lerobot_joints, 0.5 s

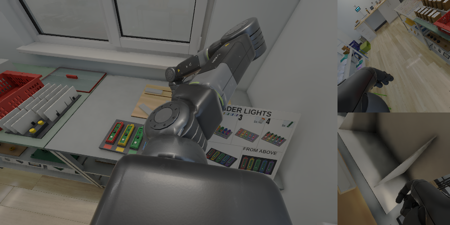R joints 64 124 -106 102 -60 81 26, 1 -545 73, 0 1 -100, -46 89 1, 27, tips 16 18 106, 16 76 108, 7 43 74, -10 40 66, -21 39 60. L joints 113 25 -57 78 69 -111 45, 516 139 524, 0 0 -100, -100 0 0, 96, tips 15 12 123, 21 -106 124, 4 -106 125, -13 -107 122, -28 -104 102. Torso joints 292. Base. Head -81 47. Camera 22 -82 602, 7 -67 -74, -99 -15 4
{"right_j1.pos": 64.0, "right_j2.pos": 124.3, "right_j3.pos": -105.9, "right_j4.pos": 102.3, "right_j5.pos": -59.7, "right_j6.pos": 81.2, "right_j7.pos": 25.7, "right_grip.pos": 28, "right_thumb_x.pos": 15.8, "right_thumb_y.pos": 17.7, "right_thumb_z.pos": 106.3, "right_index_x.pos": 16.3, "right_index_y.pos": 75.6, "right_index_z.pos": 107.8, "right_middle_x.pos": 6.5, "right_middle_y.pos": 43.0, "right_middle_z.pos": 74.5, "right_ring_x.pos": -9.7, "right_ring_y.pos": 40.1, "right_ring_z.pos": 65.9, "right_little_x.pos": -21.2, "right_little_y.pos": 39.4, "right_little_z.pos": 59.7, "left_j1.pos": 112.8, "left_j2.pos": 24.6, "left_j3.pos": -56.8, "left_j4.pos": 78.2, "left_j5.pos": 68.6, "left_j6.pos": -111.3, "left_j7.pos": 45.0, "left_grip.pos": 100, "left_thumb_x.pos": 15.1, "left_thumb_y.pos": 12.0, "left_thumb_z.pos": 123.1, "left_index_x.pos": 21.1, "left_index_y.pos": -105.7, "left_index_z.pos": 124.2, "left_middle_x.pos": 4.0, "left_middle_y.pos": -106.2, "left_middle_z.pos": 125.3, "left_ring_x.pos": -12.5, "left_ring_y.pos": -106.9, "left_ring_z.pos": 121.5, "left_little_x.pos": -28.1, "left_little_y.pos": -104.4, "left_little_z.pos": 102.2, "t1.pos": 292.1, "forward.pos": 0.0, "left.pos": 0.0, "turn_left.pos": 0.0, "pan.pos": -81.3, "tilt.pos": 46.9}

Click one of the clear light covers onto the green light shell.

{"right_j1.pos": 70.3, "right_j2.pos": 134.5, "right_j3.pos": -121.5, "right_j4.pos": 85.8, "right_j5.pos": -50.4, "right_j6.pos": 81.5, "right_j7.pos": 16.2, "right_grip.pos": 28, "right_thumb_x.pos": 15.7, "right_thumb_y.pos": 17.8, "right_thumb_z.pos": 106.3, "right_index_x.pos": 16.4, "right_index_y.pos": 75.7, "right_index_z.pos": 107.8, "right_middle_x.pos": 6.5, "right_middle_y.pos": 43.1, "right_middle_z.pos": 74.6, "right_ring_x.pos": -9.7, "right_ring_y.pos": 40.1, "right_ring_z.pos": 65.9, "right_little_x.pos": -20.8, "right_little_y.pos": 39.4, "right_little_z.pos": 60.0, "left_j1.pos": 113.0, "left_j2.pos": 24.6, "left_j3.pos": -56.8, "left_j4.pos": 78.0, "left_j5.pos": 68.6, "left_j6.pos": -111.4, "left_j7.pos": 44.9, "left_grip.pos": 100, "left_thumb_x.pos": 15.1, "left_thumb_y.pos": 12.0, "left_thumb_z.pos": 123.1, "left_index_x.pos": 21.1, "left_index_y.pos": -105.7, "left_index_z.pos": 124.2, "left_middle_x.pos": 4.0, "left_middle_y.pos": -106.2, "left_middle_z.pos": 125.3, "left_ring_x.pos": -12.5, "left_ring_y.pos": -106.9, "left_ring_z.pos": 121.5, "left_little_x.pos": -28.1, "left_little_y.pos": -104.4, "left_little_z.pos": 102.2, "t1.pos": 291.0, "forward.pos": 0.1, "left.pos": 0.1, "turn_left.pos": 0.0, "pan.pos": -81.3, "tilt.pos": 46.9}
